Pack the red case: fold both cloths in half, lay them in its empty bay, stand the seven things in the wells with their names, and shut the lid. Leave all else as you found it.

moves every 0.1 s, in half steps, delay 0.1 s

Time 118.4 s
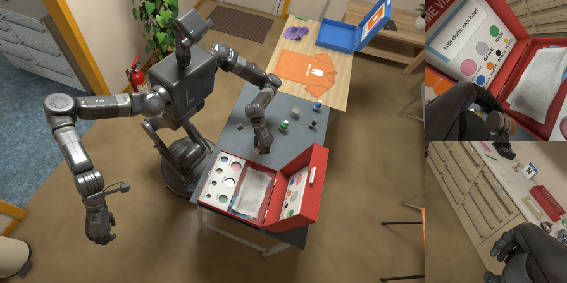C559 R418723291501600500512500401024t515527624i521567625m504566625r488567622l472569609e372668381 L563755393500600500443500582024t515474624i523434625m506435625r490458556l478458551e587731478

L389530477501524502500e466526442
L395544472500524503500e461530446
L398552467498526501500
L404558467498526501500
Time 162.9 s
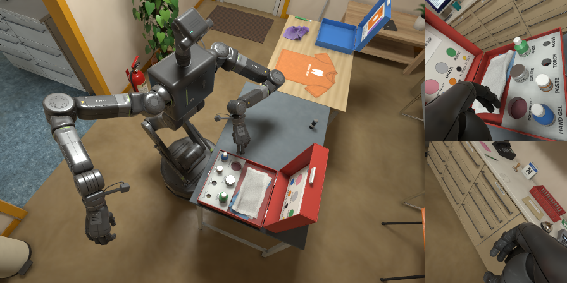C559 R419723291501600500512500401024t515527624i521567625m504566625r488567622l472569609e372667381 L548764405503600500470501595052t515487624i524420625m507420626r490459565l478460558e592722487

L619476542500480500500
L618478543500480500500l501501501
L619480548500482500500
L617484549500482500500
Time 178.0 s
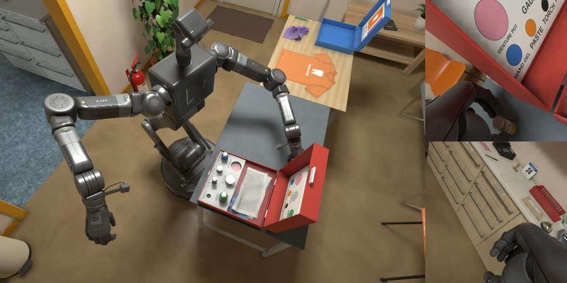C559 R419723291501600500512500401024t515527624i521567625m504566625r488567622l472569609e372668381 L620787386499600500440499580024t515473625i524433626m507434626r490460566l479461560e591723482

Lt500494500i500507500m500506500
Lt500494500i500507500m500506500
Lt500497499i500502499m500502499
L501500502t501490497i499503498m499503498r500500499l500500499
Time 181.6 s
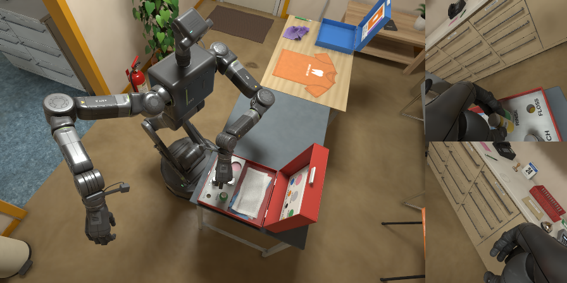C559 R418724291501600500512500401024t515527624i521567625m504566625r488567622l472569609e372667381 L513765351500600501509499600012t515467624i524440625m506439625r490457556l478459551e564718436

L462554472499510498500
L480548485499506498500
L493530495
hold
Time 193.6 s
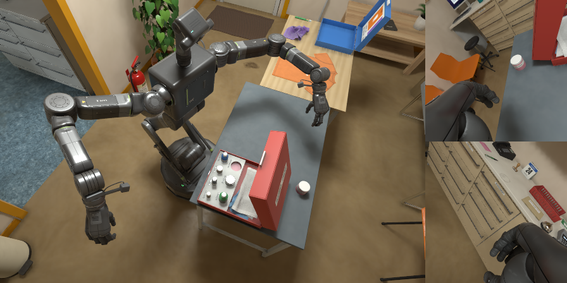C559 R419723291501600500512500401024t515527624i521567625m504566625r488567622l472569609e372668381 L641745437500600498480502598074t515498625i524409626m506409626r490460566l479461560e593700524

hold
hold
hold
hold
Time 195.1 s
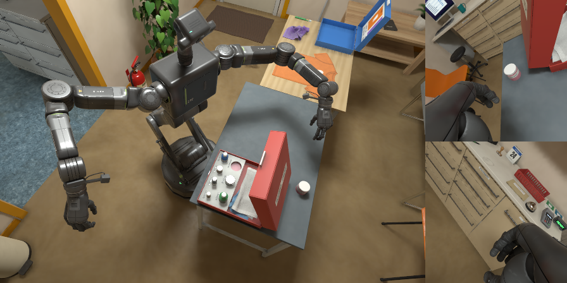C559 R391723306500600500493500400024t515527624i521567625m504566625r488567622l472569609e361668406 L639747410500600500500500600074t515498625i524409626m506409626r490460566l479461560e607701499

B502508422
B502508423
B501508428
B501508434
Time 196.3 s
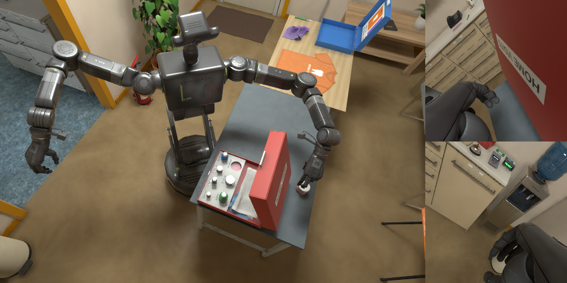C559 R344723352501600500456500410024t515527624i521567625m504566625r488567622l472569609e354668453 L613747355500600500538500592074t515498625i524409626m506409626r490460566l479461560e617701452

hold
L518528500500498500500
L535556505500494500500
L550588508500492500500
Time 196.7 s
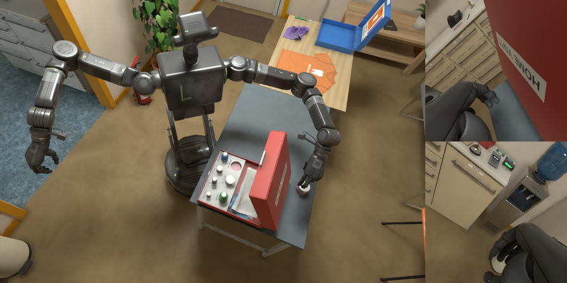C559 R344723352500600500456500410024t515527624i521567625m504566625r488567622l472569609e354668453 L616751355500600500537500593074t515498625i524409626m506409626r490460566l479461560e617702452

L556598509500492500500
L556602509500490500500
L550594508500490500500
L541580506500490500500
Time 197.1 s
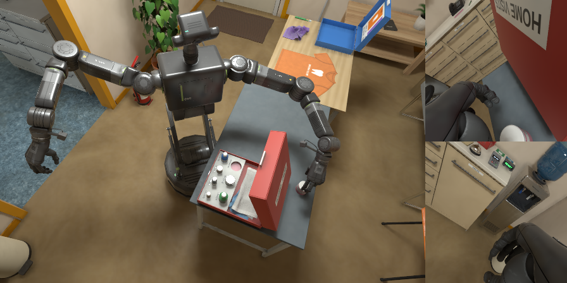C559 R344723352500600500456500410024t515527624i521567625m504566625r488567622l472569609e354668453 L626770357500600500531500595074t515498625i524409626m506409626r490460566l479461560e616710452

L531562503500492500500e493520488
L518534500
hold
L503500500
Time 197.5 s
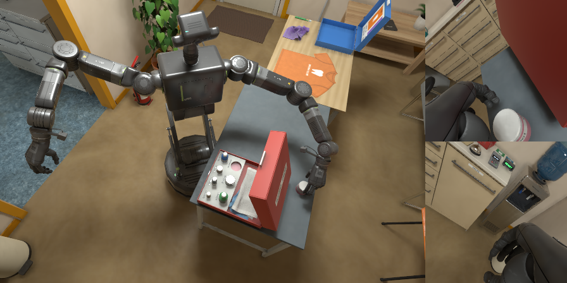C559 R344723352500600500456500410024t515527624i521567625m504566625r488567622l472569609e354668453 L630778357500600500528500596074t515498625i524409626m506409626r490460566l479461560e615712450

hold
hold
L499520498t500497500i500503500m500505500
L497542500
L497554500
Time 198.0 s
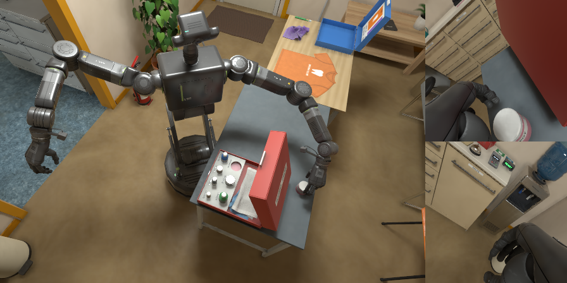C559 R344723352500600500456500410024t515527624i521567625m504566625r488567622l472569609e354668453 L630780357500600500528500596071t515497625i523411626m506411626r490460566l479461560e614714449

L499546498t500497500i500503500m500505500
L500528497i500503500m500505500
Lt500497500i500503500m500505500
Lt500497500i500503500m500506500
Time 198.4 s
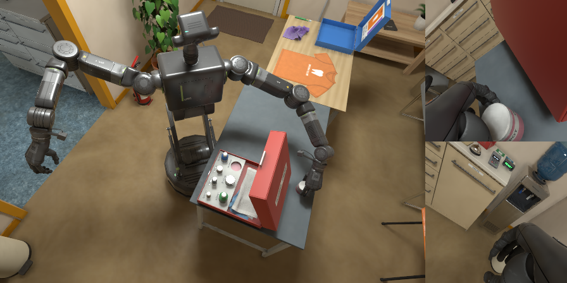C559 R344723352500600500456500410024t515527624i521567625m504566625r488567622l472569609e354668453 L630788357500600500528500596063t515494625i523414626m506417626r490460566l479461560e613717448

Lt500497500i500503500m500506500
Lt500497500i500504500m500506500
Lt500497500i500504500m500506500
Lt500502499i500504499m500501499
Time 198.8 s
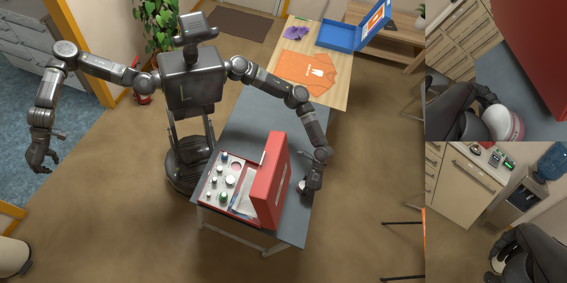C559 R344723352500600500456500410024t515527624i521567625m504566625r488567622l472569609e354668453 L630788357500600500528500596056t515491625i523418626m506423626r490460566l479461560e613717448

Lt500502500i500505500
Li500505500
Li500505500
Li500505500
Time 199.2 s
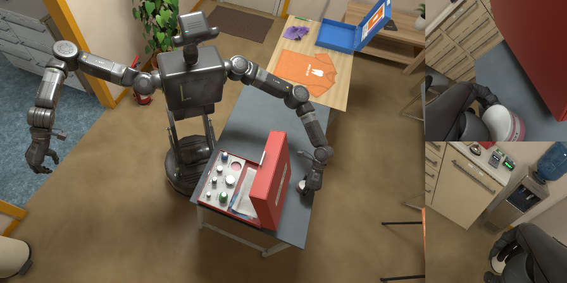C559 R344723352500600500456500410024t515527624i521567625m504566625r488567622l472569609e354668453 L630788357500600500528500596055t515494625i523424626m506424625r490460566l479461560e613717448

L501494502t500493500i500503500m500502500l500500499
L501470504t501486499i500505499m500506499r500500497l500500498
L499440508t501480498i499507498m500508498l501500497
L494414531i499509498r500500497
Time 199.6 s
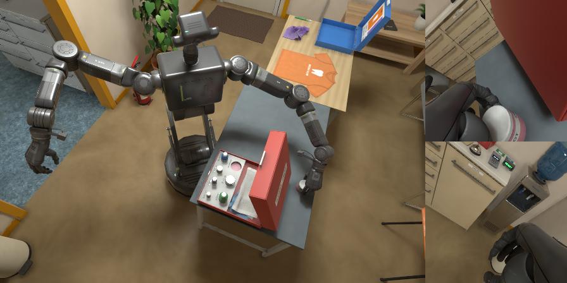C559 R344723352500600500456500410024t515527624i521567625m504566625r488567622l472569609e354668453 L630785357500600500528500596051t515491625i524425626m506425625r490460564l479461558e614715450

L490406557500502500500t501482498i499512498m500510498r500500497l501499497
L483410584500504500500r500500497e526446602
L476420594500506500500r500500497l500500498e519448606
L467434602501508502500t501481498i499510498r500500497l500500498
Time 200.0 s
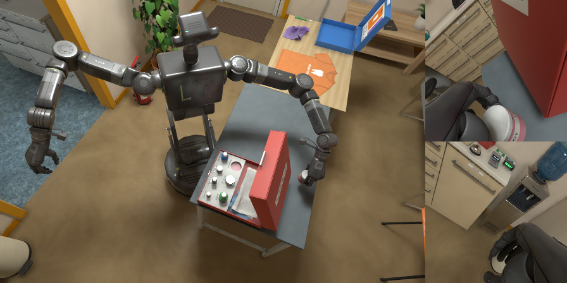C559 R344723352500600500456500410024t515527624i521567625m504566625r488567622l472569609e354668453 L627768369501600500529500596050t515491624i524426625m507426625r490460561l479460555e619705467

L461442604501510502500
L450450603501514502500t501480498r500499498l500499498
L439456599501516502500
L424464593501520502500
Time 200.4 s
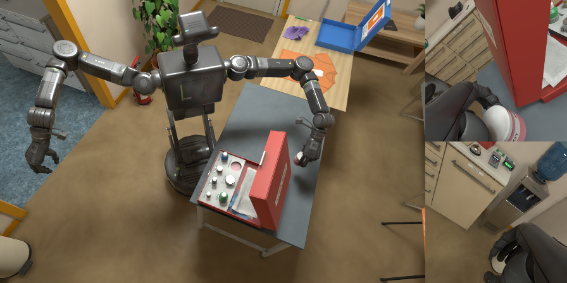C559 R344723353500600500456500410024t515527624i521567625m504566625r488567622l472569609e354668453 L619757388501600500536500593050t515492624i524426625m507426625r491460558l479460553e619698487

L413472584501522502500r499499499l500499499
L401484568501524502500
L391494553501524502500
L381506535501524502500i498510498r500499499l500499499
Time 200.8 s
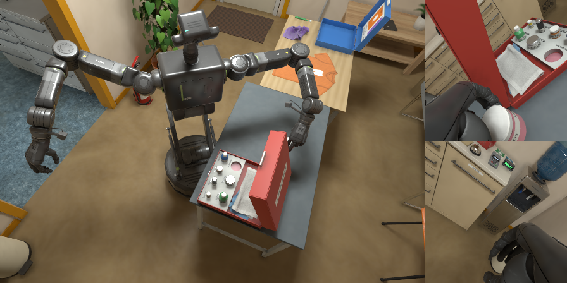C559 R344723353500600500456500410024t515527624i521567625m504566625r488567622l472569609e354668453 L602752404501600500549500587050t515492624i524426625m507426625r490459557l478459552e615693500

L380514518501524502500
L377522497503522503500
L381528481500518503500
L385534467500514503500
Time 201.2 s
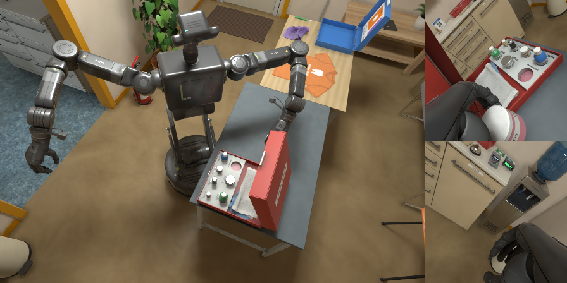C559 R344723353500600500456500410024t515527624i521567625m504566625r488567622l472569609e354668453 L579755407501600500561499579050t515492624i524426625m507426625r490458556l478458551e617695495

L391538455498510501500
L395544444500508500500e515550382
L401548439500506500500
L415548440
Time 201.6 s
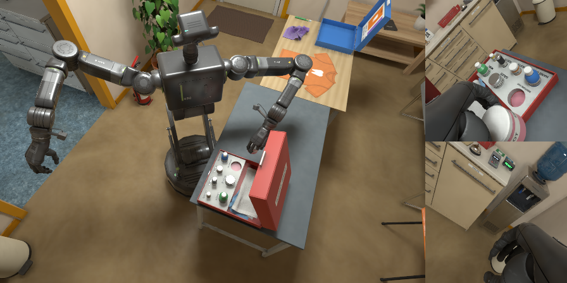C559 R344723353500600500456500410024t515527624i521567625m504566625r488567622l472569609e354668453 L558763398500600500566500575050t515492624i524426625m507426625r490458556l478458551e620704474

L427552446
L447552458
L467546472
L486530486
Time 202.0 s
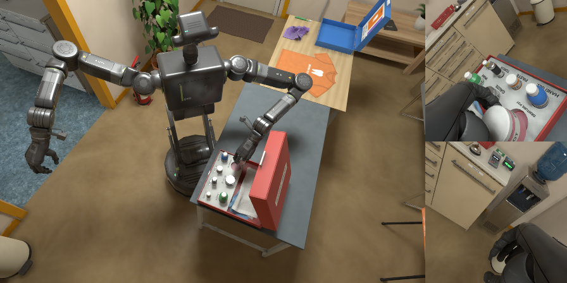C559 R344723352500600500456500410024t515527624i521567625m504566625r488567622l472569609e354668453 L545773389500600500567500574050t515492624i524426625m507426625r490458556l478458551e617713459

L496512495498502501500
hold
hold
hold
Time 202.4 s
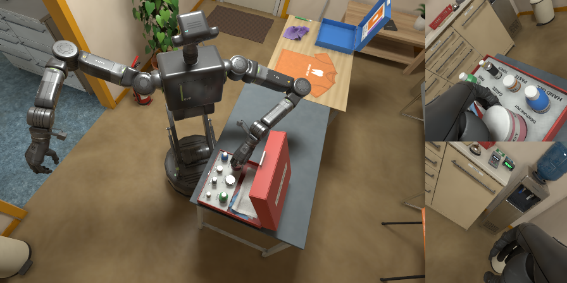C559 R344723353500600500456500410024t515527624i521567625m504566625r488567622l472569609e354668453 L543776388500600500568500574050t515492624i524426625m507426625r490458556l478458551e616714458

L501508494497500497500
L498516491495500497500
L495524491493500495500
L497526493493500495500
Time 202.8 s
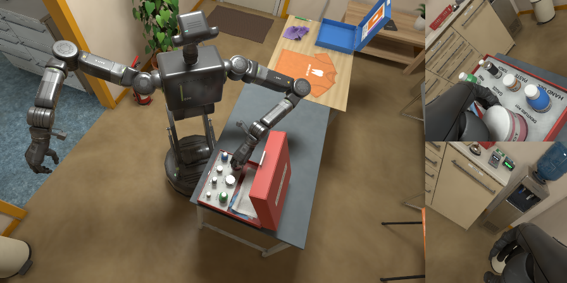C559 R344723353501600500456500410024t515527624i521567625m504566625r488567622l472569609e354668453 L543778387501600498568501574050t515492624i524426625m507426625r490458556l478458551e616716457

L499530496
L502532499
L502530499
L502526499
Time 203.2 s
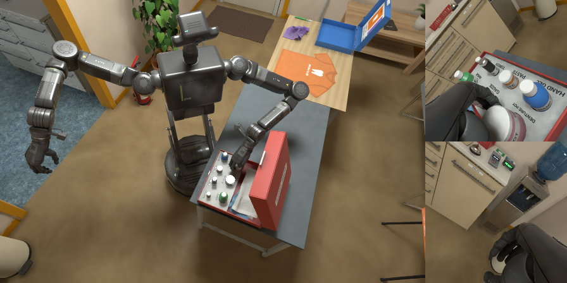C559 R344723352501600500456500410024t515527624i521567625m504566625r488567622l472569609e354668453 L543784386503600495568501574050t515492624i524426625m507426625r490458556l478458551e615719456

L502516499
hold
hold
L503500500
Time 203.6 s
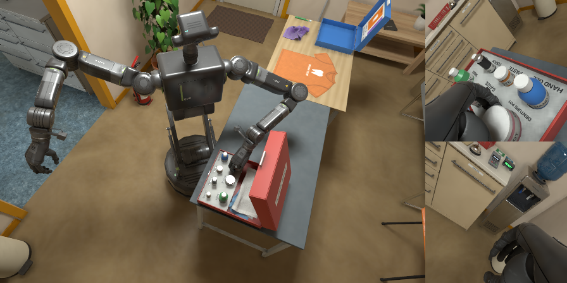C559 R344723353501600500456500410024t515527624i521567625m504566625r488567622l472569609e354668453 L543786386503600495568501573050t515491624i524426625m507426625r490458556l478458551e614720456

hold
hold
hold
L504502499
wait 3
L503500497t501490500i499505500m500505499
L503498497t500501500i500501500m500501500
Li500499500m500499500
Lt500501500i500498500m500498500
Lt500501500i500498500m500498500
L503496500t500502500i500497500m500497500
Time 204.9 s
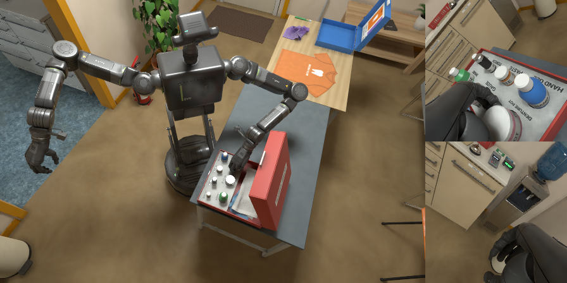C559 R344723353501600500456500410024t515527624i521567625m504566625r488567622l472569609e354668453 L543786386504600495568501574055t516494624i524423626m507424625r490458556l478458551e615720456

L503474500t500507500i500488500m500488500r500500503l501502502
L500450497500498500500t500509500i500485500m500484500r500501504l500501503
L496438485497492503500t500506500r500502507l501502506
L489440470494486508500t499500500l500501504
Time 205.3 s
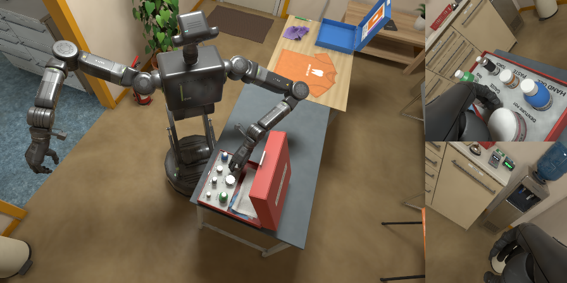C559 R344723353501600500456500410024t515527624i521567625m504566625r488567622l472569609e354668453 L542779385503600495566502575078t515502624i524409626m507409626r490459560l478460554e615717456

L481438445487476513500t500497500r500500504
L473430426478468518500r500500502l500500502
L469428412471462521500t500498500r500500502e481526461
L468430407465460523500r500500502e474538459
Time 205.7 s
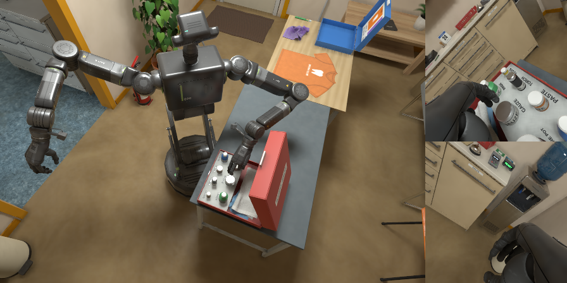C559 R344723352500600500456500410024t515527624i521567625m504566625r488567622l472569609e354668453 L537766373495598482550518585077t515499624i524408626m507407625r490460565l478460558e613720451

L469438404459460523500l500500501e467554460
L470446406454462522500
L471452405451464519500
L475456402449464516500
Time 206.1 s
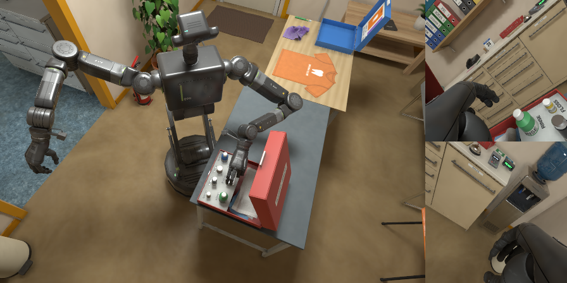C559 R344723352500600500456500410024t515527624i521567625m504566625r488567622l472569609e354668453 L531755354489588454524547585076t515499624i524408626m507407625r490460566l478460559e605732443

L477456402452464511500l501501501
L480458408459466507500e415572446
L482462421467470504500e421550448
L486470439476476502500
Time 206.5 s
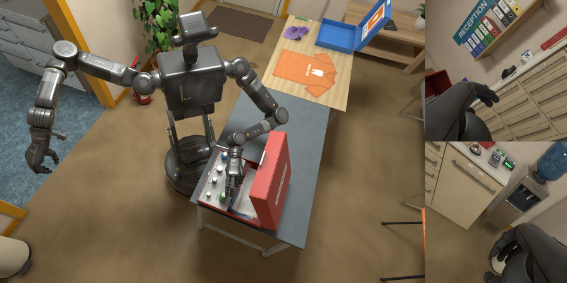C559 R344724352500600500456500410024t515527624i521567625m504566625r488567622l472569609e354668453 L526746335497571430503570571076t515499624i524408626m507407625r490460566l479461560e590745434

L493482467486484501500
L499492486
L503498497499498498500
L503500500
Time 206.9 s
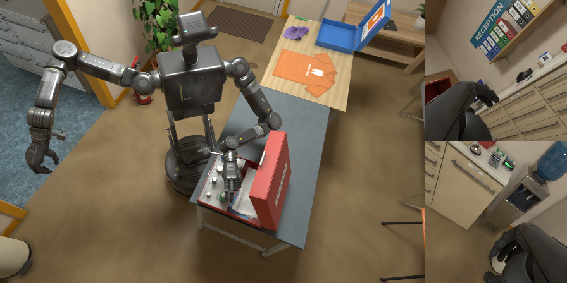C559 R344723352500600500456500410024t515527624i521567625m504566625r488567622l472569609e354668453 L525743331502567426498574567076t515499624i524408626m507407625r490460566l479461560e585748431

hold
B498498503
B490493514
B480484529
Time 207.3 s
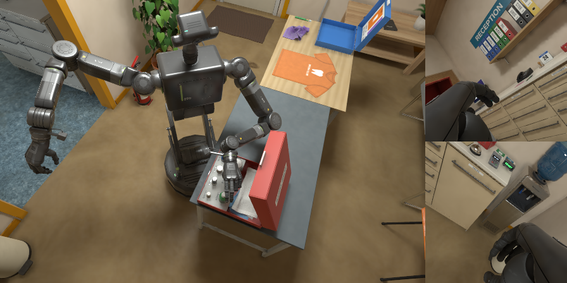C559 R345723351500600500457500410024t515527624i521567625m504566625r488567622l472569609e353668452 L526744332503567426497574567076t515499624i524408626m507407625r490460566l479461560e584748433

B469475545
B461468557
B455463566
B451459572
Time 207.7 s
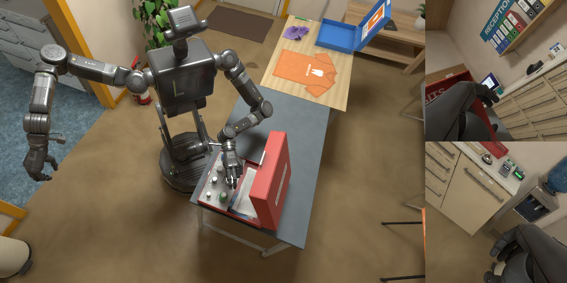C559 R347723342500600500471500404024t515527624i521567625m504566625r488567622l472569609e340668443 L529743351514567427487574566076t515499624i524408626m507407625r490460566l479461560e571748460

B450458574
B451459573
B455461568
B461466560
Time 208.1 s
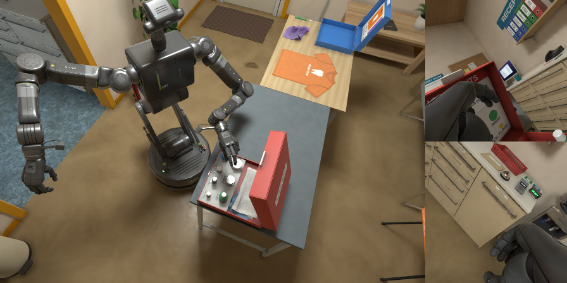C559 R352723331501600500492500400024t515527624i521567625m504566625r488567622l472569609e325668428 L528743378529567432474574562076t515499624i524408626m507407625r490460566l479461560e547748492

B469474547
B478483533
B488491517
hold
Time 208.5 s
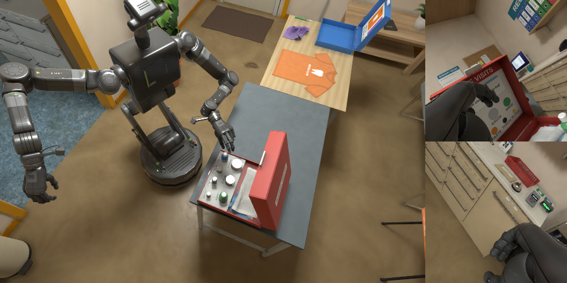C559 R356724325501600500503500400024t515527624i521567625m504566625r488567622l472569609e319667418 L526743390537567435467574558076t515499624i524408626m507407625r490460566l479461560e533748507

hold
hold
hold
hold
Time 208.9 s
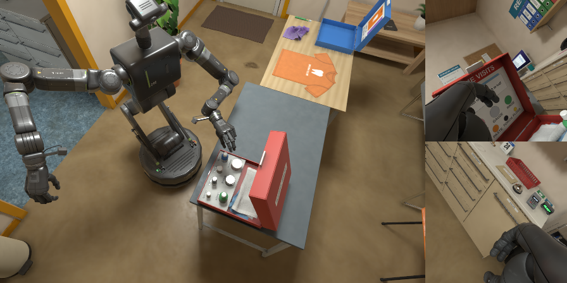C559 R357723325500600500503500400024t515527624i521567625m504566625r488567622l472569609e319668419 L527744390536567435467574559076t515499624i524408626m507407625r490460566l479461560e533748506

hold
hold
hold
hold
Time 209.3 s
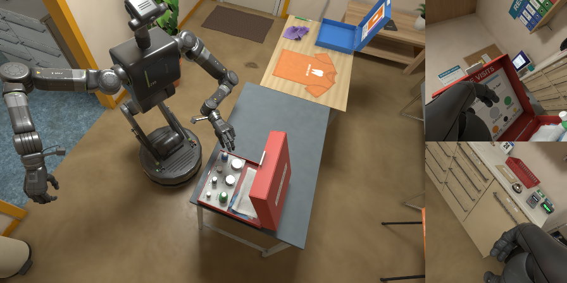C559 R356723325501600500502500400024t515527624i521567625m504566625r488567622l472569609e319668419 L527743390536567435467574559076t515499624i524408626m507407625r490460566l479461560e533748506

hold
L503494497500498500500i500499500
L509472482500492500500t500494500i500505500m500506500
L518444465500484500500t500488500i500511500m500512500
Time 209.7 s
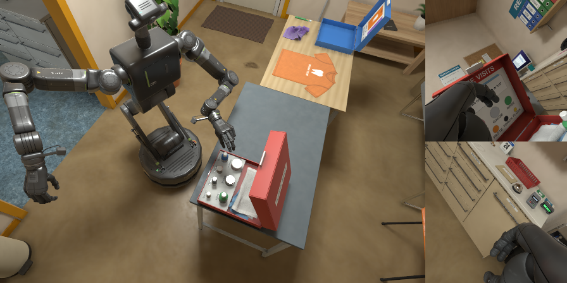C559 R356723325501600500502500400024t515527624i521567625m504566625r488567622l472569609e319668419 L527742389538567436466574558074t515498624i524409626m507409625r490460566l479461560e533748504

L528418446500474500500t500488500m500512500
L534404437500468500500t500489500i500510500m500510500e485454386
L536398430500464500500t500497500i500501500m500502500e477442377
L537398428500462500500t500501500i500501500m500502500e469432376
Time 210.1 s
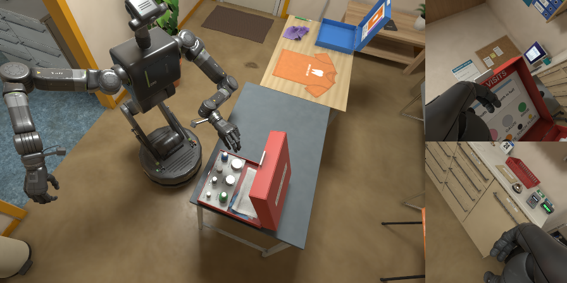C559 R356724325501600500502500400024t515527624i521567625m504566625r488567622l472569609e319668419 L533725377549567444456574550048t515485624i524421626m507421626r490460566l479461560e530740485

L542402427500460500500t500502500i500501500e456424379
L550406428499460498500t500494499i500505499m499505499r500500499l500500499e453414389
L559420434499466498500t500498500i500502500m500502500r500500499l500499500e460410409
L566438441499474498500t500496500i500502500m500502500e477404434
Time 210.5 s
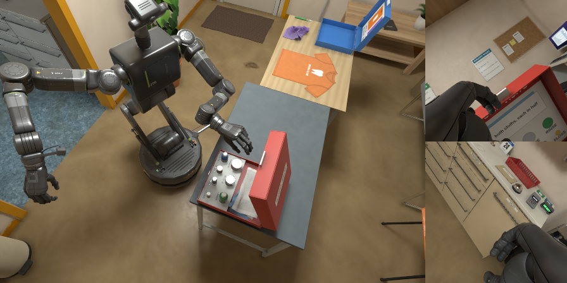C559 R356724325501600500502500400024t515527624i521567625m504566625r488567622l472569609e319667419 L542708364561567458445574538044t515483624i524423625m506424625r490460566l479461559e522725464

L566454454499484498500t499500500m500499500r500500501e493412459
L560470469e502428477
L540484483t500501500l500501500e504460492
L519494495498500501500
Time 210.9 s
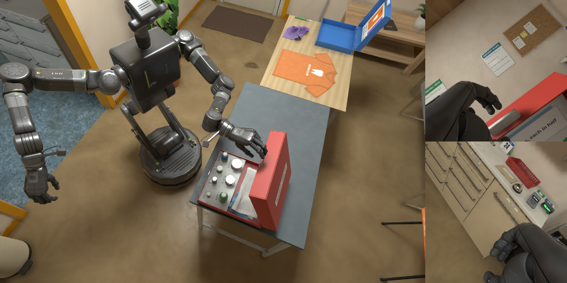C559 R356723325500600500502500400024t515527624i521567625m504566625r488567622l472569609e319667419 L553701356565567463443575534044t515483624i524424626m506424625r490460566l479461560e522711458

L504500502
hold
hold
hold
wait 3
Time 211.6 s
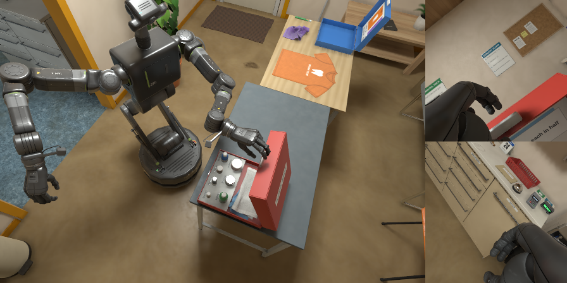C559 R356723325501600500502500400024t515527624i521567625m504566625r488567622l472569609e319667419 L554701356564567463442574533044t515483624i524424626m506424625r490460566l479461560e522711458

L504508502t500495500i500506500m500505500
L507520499e503500503
L510528500499500498500i500506500m500505500e505500503
L510528500t500496500i500506500m500505500e505498503
L507522499t500496500i500506500m500505500
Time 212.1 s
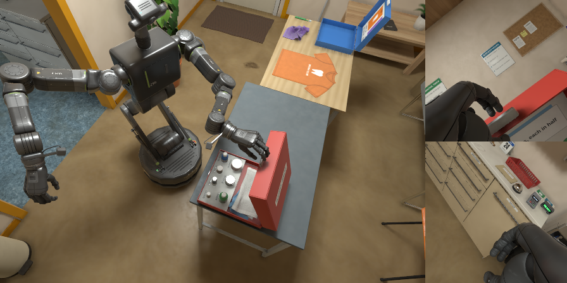C559 R356724325501600500502500400024t515527624i521567625m504566625r488567622l472569609e319668419 L555705356565566462443575533034t515479624i524430626m506429625r490460566l479461560e523711459

L503516500t500496500i500506500m500505500
L494506505505500506500t500496500i500506500m500505500
L482500510509500514500t500496500i500506500m500505500
L476498512510500518500t500496500i500506500m500505500e499482496
